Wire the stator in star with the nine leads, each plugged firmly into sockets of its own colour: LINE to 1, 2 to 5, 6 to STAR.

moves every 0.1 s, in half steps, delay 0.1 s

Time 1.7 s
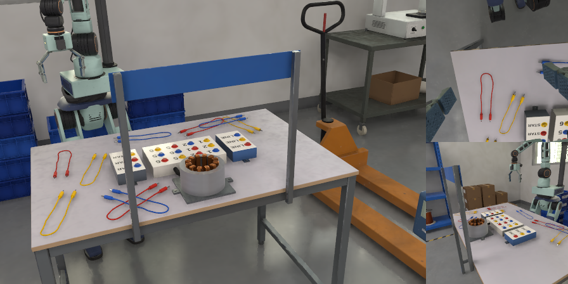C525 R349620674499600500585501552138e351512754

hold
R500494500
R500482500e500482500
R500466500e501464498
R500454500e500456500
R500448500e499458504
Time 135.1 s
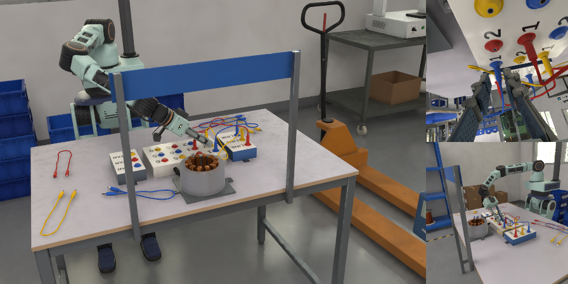C525 R487663611567565536453500588024e373588635

R450424480499502502500
R461420497500506504500
R476414519498510508500
R490414540496516512500
R498424558494520515500
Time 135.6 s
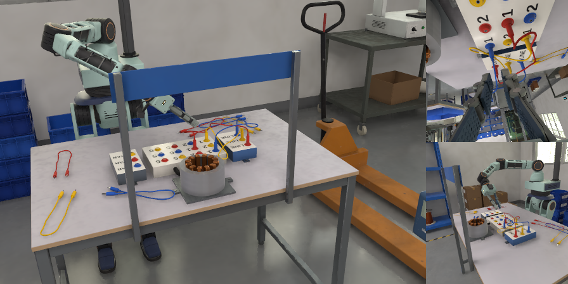C525 R478640613566570528461500592018e361566638

R501442573495524518500
R505466589495530522500e519360553
R506486603496534525500e552348571
R505496609496536528500
R506500608500538530500
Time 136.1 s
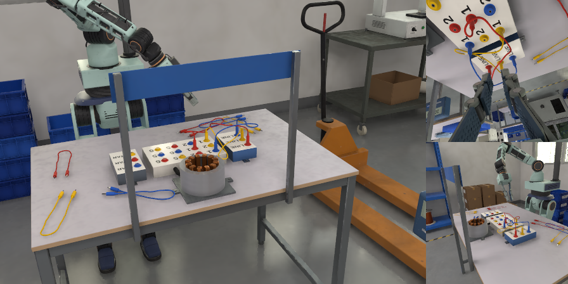C525 R479631637554584506490500599018e371525656

R506500608503538529500
R505498605503538529500
R505498600503538529500
R508504600505538528500
R508520595507534524500
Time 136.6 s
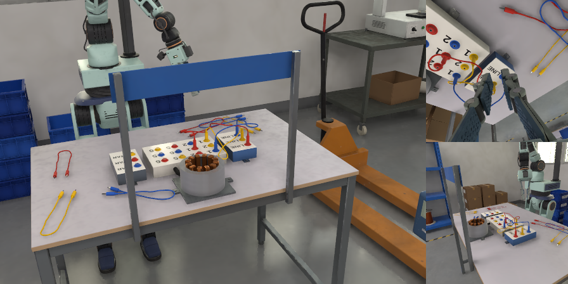C525 R481631666531595492526499596018e400503688

R507540588508530523500
R506562574507528520500
R507580567508526518500
R506586565510522515500e582544494
R504586564509522514500e580550495
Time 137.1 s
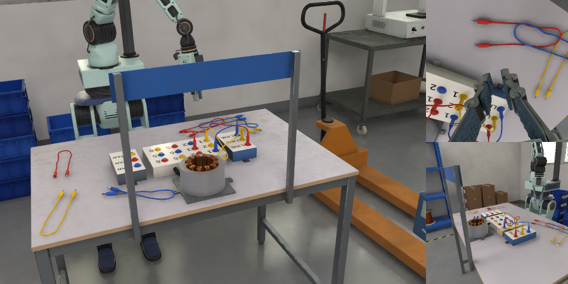C525 R483649686511599494551499586018e422510693

R504586561509522514500e580554502
R503584558509522512500e574556506
R504576548509518509500
R503564533506512506500
R501544519504506502500
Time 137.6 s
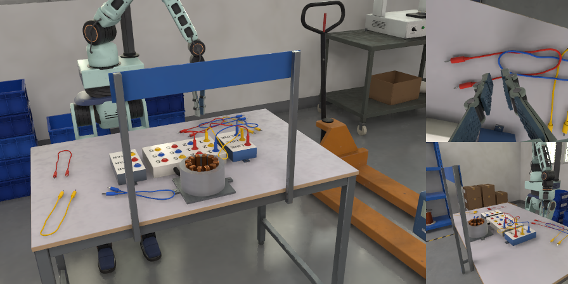C525 R484671700500600501565500576018e441524694

R500528509
R500512500500502500500
hold
hold
hold
R500508500
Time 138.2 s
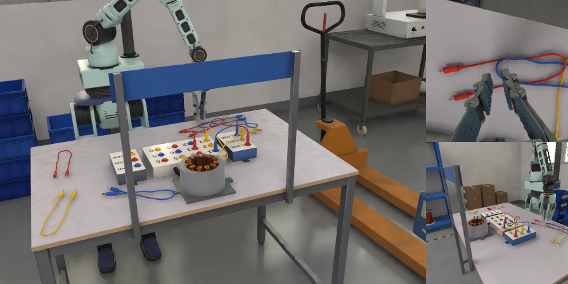C525 R484674701499600501567499575018e443527695

R503518499
R503526499
R503532499
R501530498
R498522499
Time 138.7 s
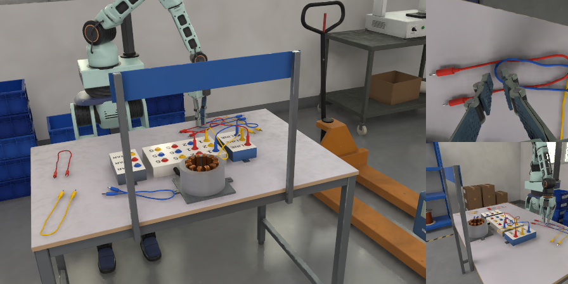C525 R484681701499600501566500575018e447532695

R500514500
R500510500
hold
hold
R500500500500500500482
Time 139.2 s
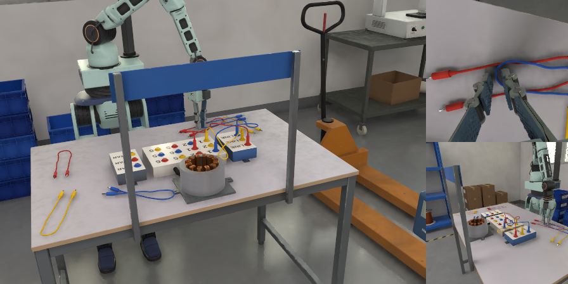C525 R484684701499600501566499575018e449534695

hold
hold
hold
hold
hold
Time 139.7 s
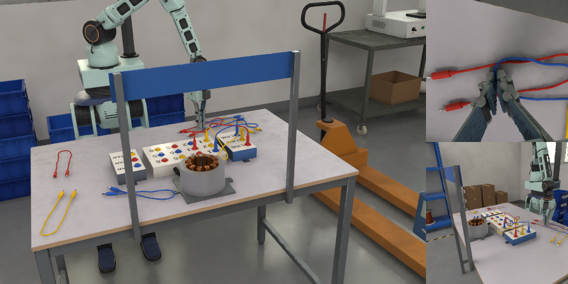C525 R484684701499600501566499575003e449534695

hold
hold
R502490501499500502500
R504480502503500504500
R505466503506500506500
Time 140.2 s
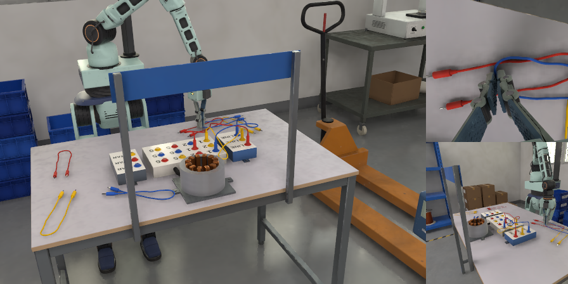C525 R485682701498600502567500575003e448533694

R508456502507498508500
R510442503510498510500
R512434504511500513500
R512430502513500514500
R512430502513500514500
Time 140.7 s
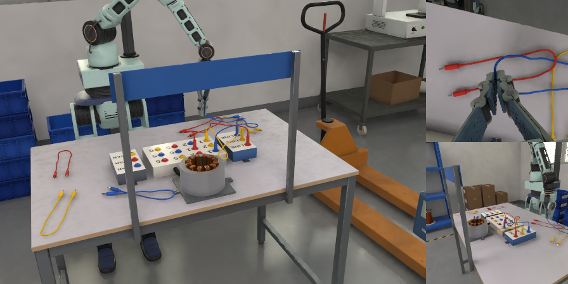C525 R488665702488599511566500575003e440528687

R510430503511500513500
R510430503509500512500e483492486
R508428502509500509500e483490489
R507430499507500508500
R504428500508500506500
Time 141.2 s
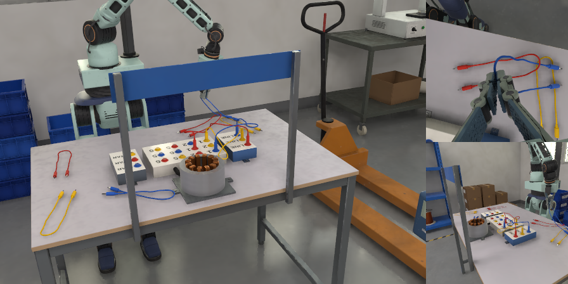C525 R490645702479596519566500575003e435524685

R502430501506500506500
R501430498503500506500
R501428498503500506500
R500428500504500505500
R500430500504500505500
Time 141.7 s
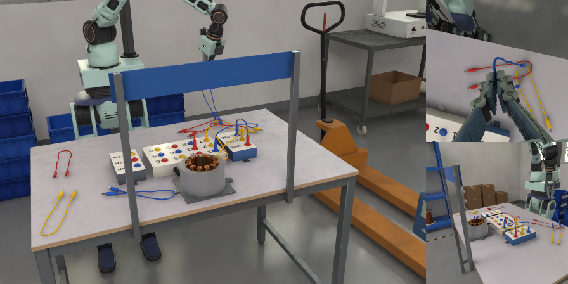C525 R490625702475594523566499575003e430519687

R500438500504500505500
R500450500504500505500
R501466498
R501478498
R502488501
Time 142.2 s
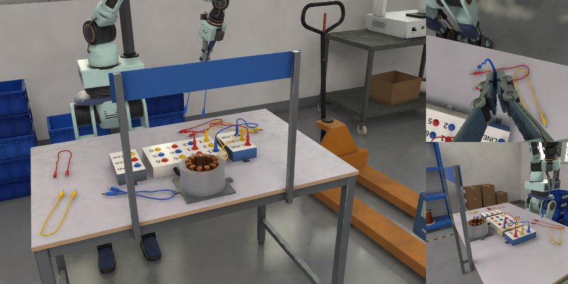C525 R490613702472593526567499575003e428516688

hold
hold
hold
hold
hold
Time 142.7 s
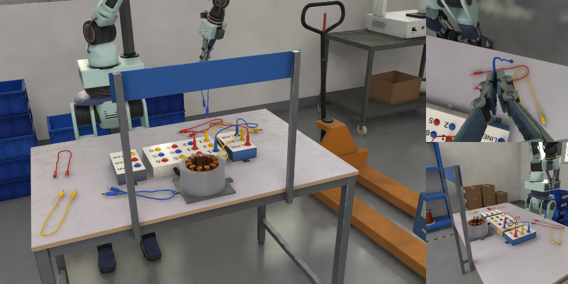C525 R490613702472593526567499575003e428516688

hold
hold
hold
hold
hold
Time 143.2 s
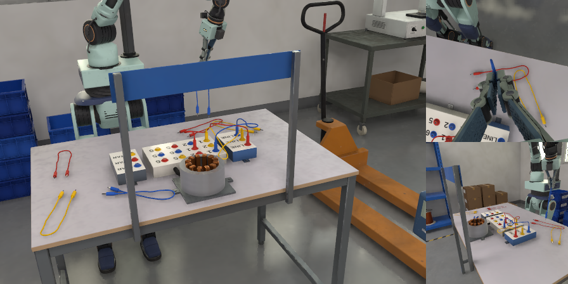C525 R490613702472593526566499575003e428516688

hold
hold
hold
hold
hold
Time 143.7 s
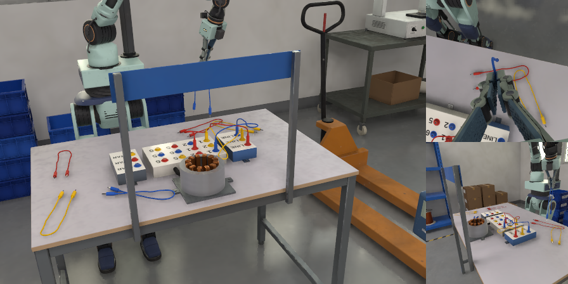C525 R490613702472593526566499575003e428516688

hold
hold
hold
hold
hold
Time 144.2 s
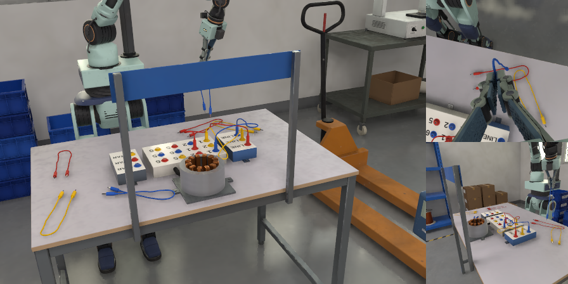C525 R490613702472593526566499575003e428516688

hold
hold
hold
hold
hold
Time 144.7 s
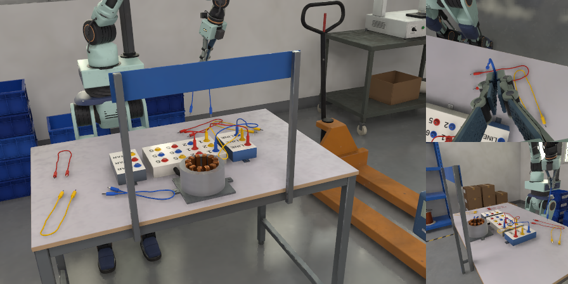C525 R490613702472593526566499575003e428516688

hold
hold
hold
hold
R493502496499500502500
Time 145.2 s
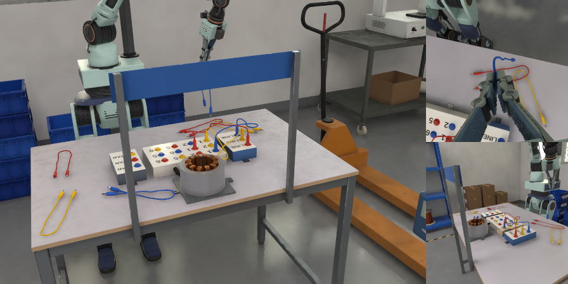C525 R490613702472593526566499575003e428516688

R487502491
R479502484499502502500
R471502478
R462504468500504500500
R452506463500506500500
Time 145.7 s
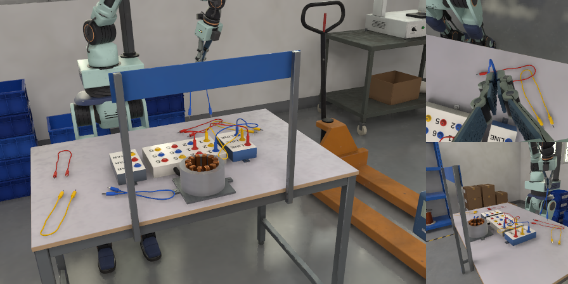C525 R484614697472593525568500573003e423513687

R441508454499506502500
R433508448499506502500
R427508442502506501500
R418510438502506501500e445482489
R412514435499508502500e447484489
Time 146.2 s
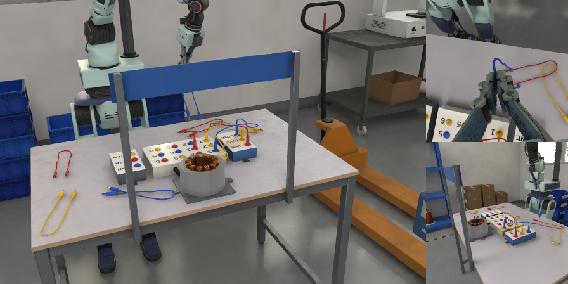C525 R464616682473592528572500569003e410508685

R412516435499508502500
R415520438499506502500
R414528440499506502500
R416534446
R417542451498504499500
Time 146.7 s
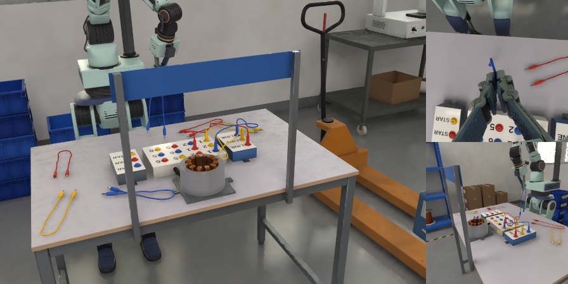C525 R440623665474592529576501565003e399505683

R419550456
R420556459498502499500
R422564463
R425570466
R428574470
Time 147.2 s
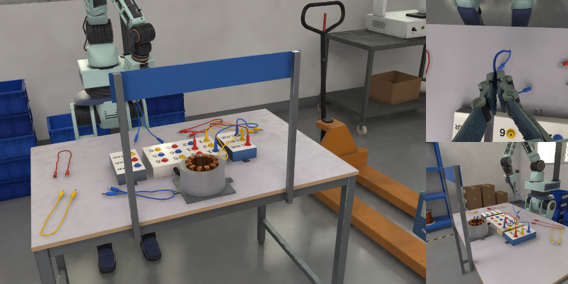C525 R418639655476592530578500563003e393509674

R427578472
R428580473
R430580474e480542448
R435578477
R442574478
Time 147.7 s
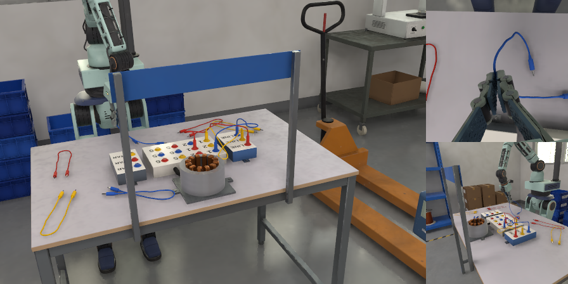C525 R398662647476592530578500563003e388520660

R448568479
R456562481499502502500
R464554487
R470544488
R478534490
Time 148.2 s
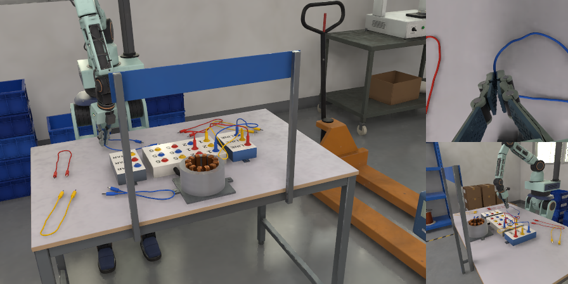C525 R387677643475592530578500562003e386531651

R485526494
R493516496
R498508499
R500504500
hold
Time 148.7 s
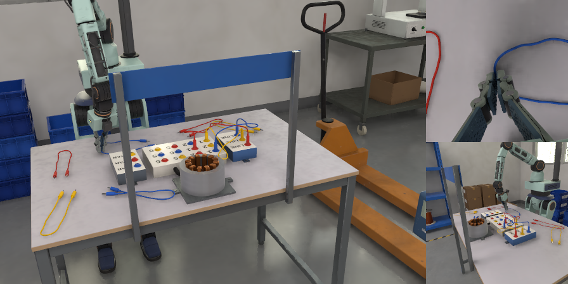C525 R385682642475592530578501563003e386536648

hold
hold
hold
hold
R500500500500500500521
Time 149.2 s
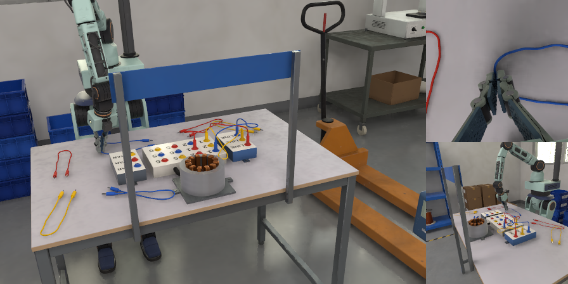C525 R385682642475592530578501562003e386536648

hold
hold
R500498500
R501492498
R506482494
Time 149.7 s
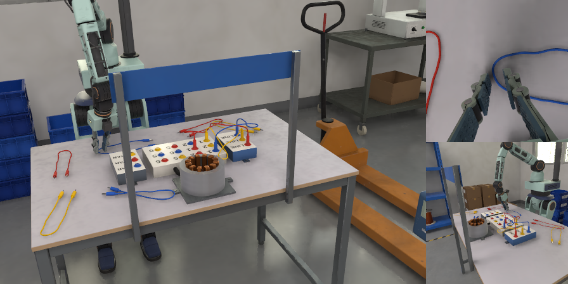C525 R385681642475592530578501562024e385535648

R512466491502502501500
R518456487504508502506
R525460491505522503500
R530470496509534505500
R534478500513544505500
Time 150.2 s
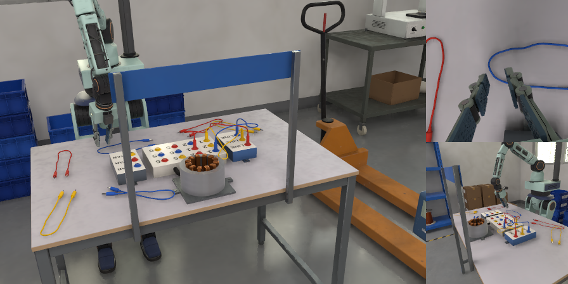C525 R390672640478590537587501550030e385531651

R537482504515550506500
R537484504516552504500
R536488506516552504500e475524482
R536492506517552502500e470524484
R535498507516552500500e472524485
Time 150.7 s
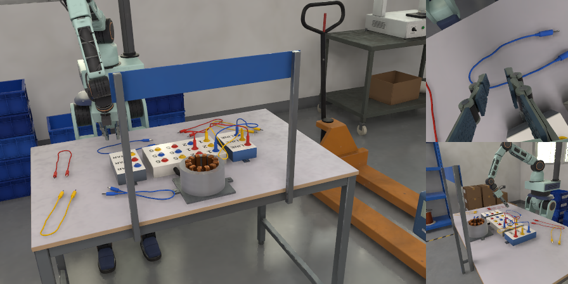C525 R400668641498583556600501503030e380537647

R533500506515552497500
R533500506515552497500
R533500506514552494500
R534502509515552492500
R534502509514552491500
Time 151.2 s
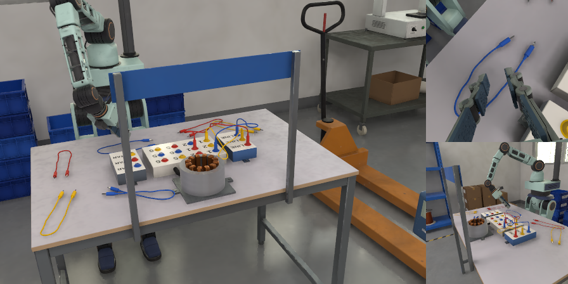C525 R410668643530574561590500456030e371542644

R534504509514552491500
R533504511512552491500
R533502511510550490500
R533502511508550489500
R532508513507550488500
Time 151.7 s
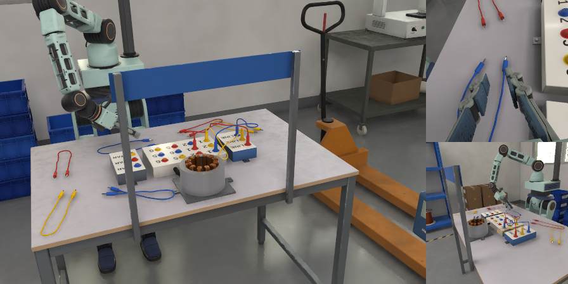C525 R419669646563563545558500418030e356545646

R526516512506540489500
R519520508505528491500
R510522503503516495500
R504520502499506497500
R500512500498502499500
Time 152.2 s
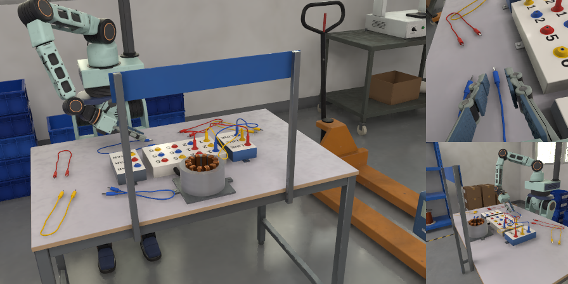C525 R424674648576557530537500407030e344553647

R500504500
hold
hold
R508506506502498501494
R517514511
R527524517501498503500
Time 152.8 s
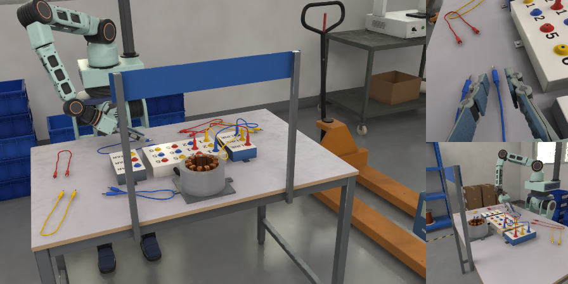C525 R425676649576557531538500407028e345555646

R530528521499496502500
R525528516
R514524508500498500500
R507516504
R502510501
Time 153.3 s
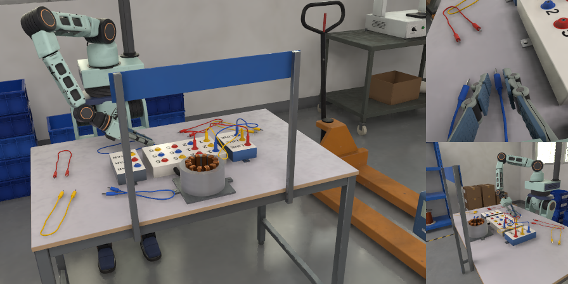C525 R431683652575558533540501408024e348561643

R500506500
hold
hold
R500500500500500500476
hold
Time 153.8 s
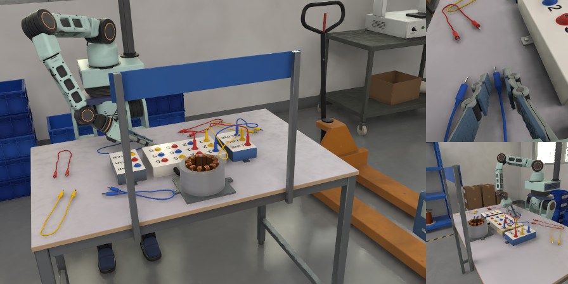C525 R431684652575558533540501408022e348562642

hold
hold
hold
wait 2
R500506500
R500510500
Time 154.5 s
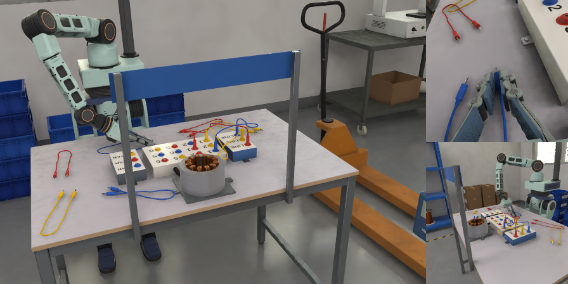C525 R431684652575558533540501408011e348562642

R500512500
hold
hold
R500500500
R500486500498500504500
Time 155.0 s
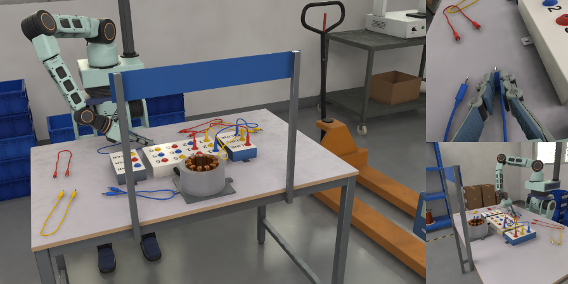C525 R431684652575557533540500408011e347563642

R502458496496498507500
R505430491496498512500
R510414485492494519500
R516406479489490524500
R519402476488490527500
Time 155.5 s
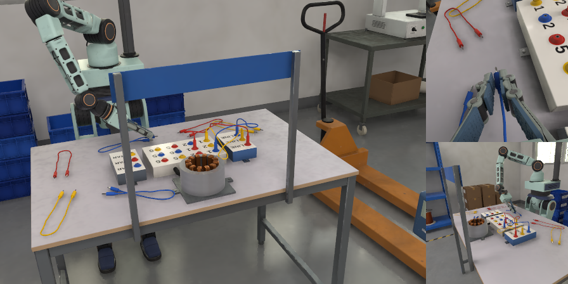C525 R432670650569565532542500409011e354544647

R520402475487490529500
R519404474486488531500
R520414472483488532500
R522434471481488535500
R524458468477486538500
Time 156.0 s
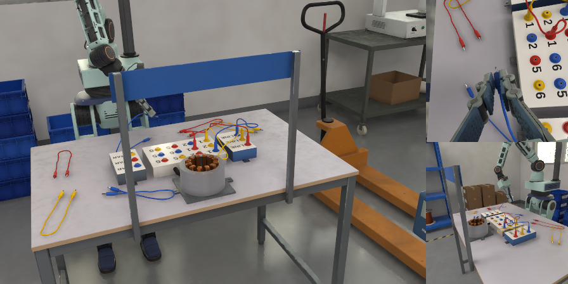C525 R438642642541588525551501414011e386509673

R526480464475486539500
R526494464474486540500
R528500465471486541500e580506529
R528504465467486541500e581512527
R526504464466486538500
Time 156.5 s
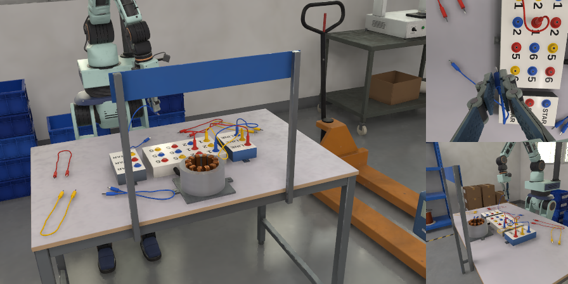C525 R445637633502600504562502422011e407508682

R526506464466484538500
R525512466466484538500
R525520466464486537500
R522534468466488534500
R517548473471488528500
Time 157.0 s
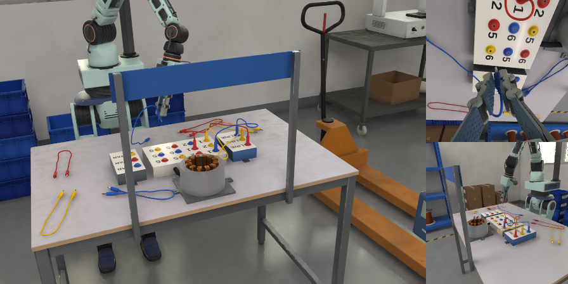C525 R453639623470591471572501430011e432518690

R509544482482490517500
R502532492489494508500
R497518496495498504500
hold
hold
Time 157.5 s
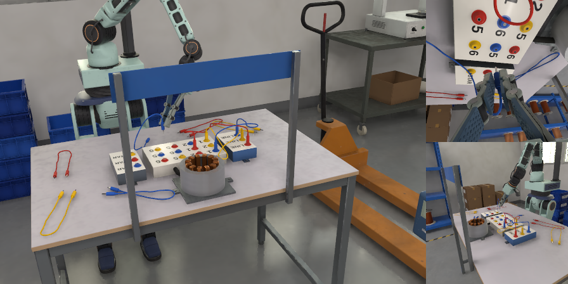C525 R455647619462582458575501434011e441526693

hold
hold
hold
R499502502
hold
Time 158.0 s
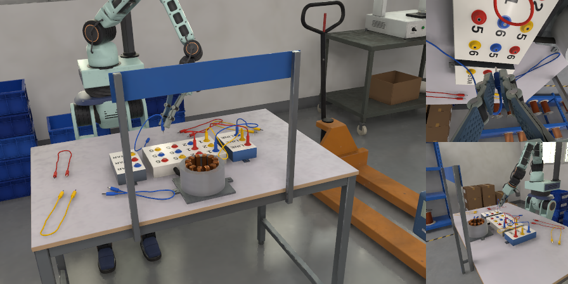C525 R455648620462582458575501434011e441526693

hold
hold
R496514495498500499500
R494528490497500496500
R492540485
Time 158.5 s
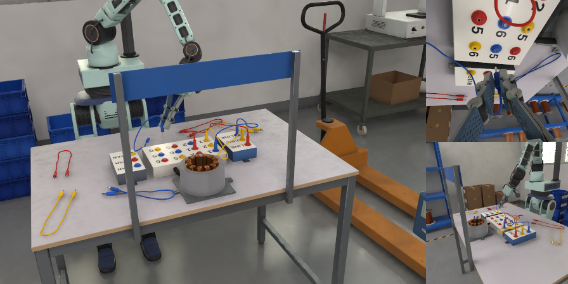C525 R454651619462582457575500434011e442527692

R490544481
R491548484
R491544486
R496532491
R499520497
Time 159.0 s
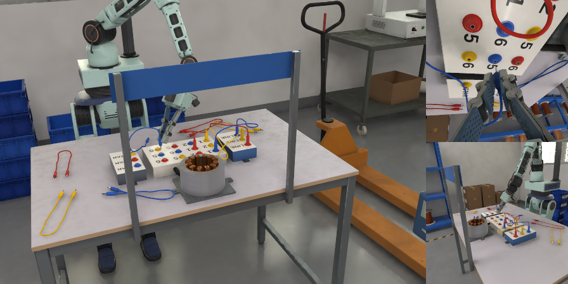C525 R452662615463582457575500434011e447535688

R500514500
R500510500
R500510500
R500508500
hold
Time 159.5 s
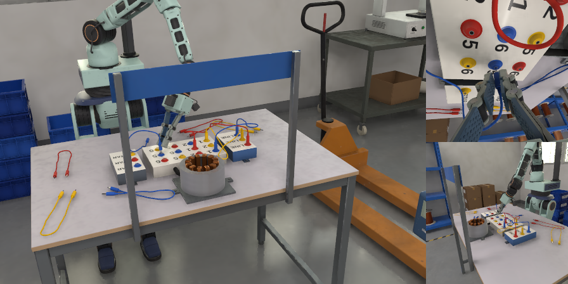C525 R452666615463582457575500434011e448538688

R500502500
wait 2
R499508502
R499516502
R500522500
R502522501
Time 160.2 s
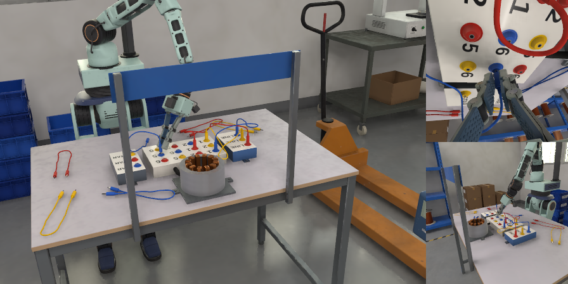C525 R452668615463582457575499434011e449540688

R501524503
R501522503501500498500
hold
R499514502
R500504500
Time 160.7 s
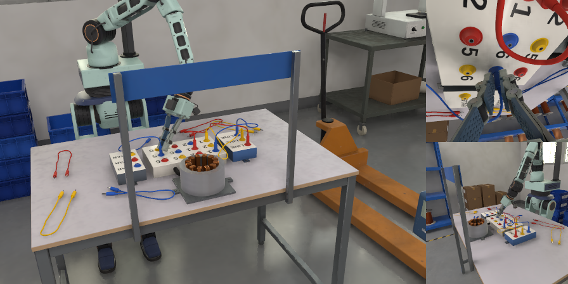C525 R452669615462581455575499434011e450541689

R498496499e486488488
R497494501
hold
R499494502
hold
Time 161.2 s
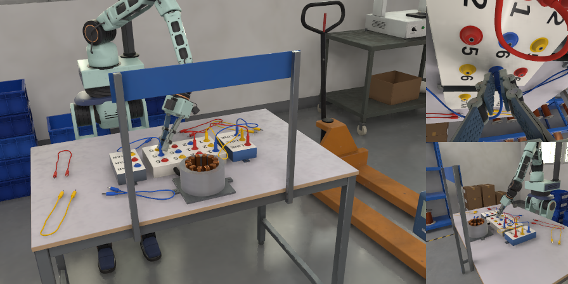C525 R452669615464583457575499434011e448539687

hold
R500498500
R500500500499500502510
R500500500499500502509
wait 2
R501500503500500500504
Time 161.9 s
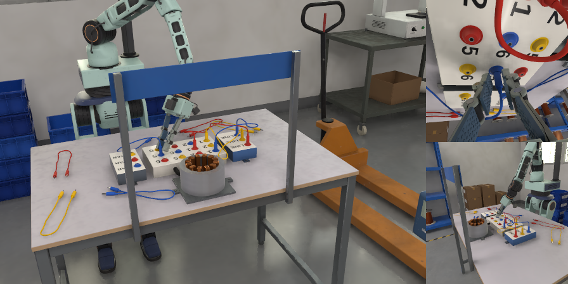C525 R452669615463582457575499434020e449540687

R504494505
R507482508
R514464517
R521446525
R529430531
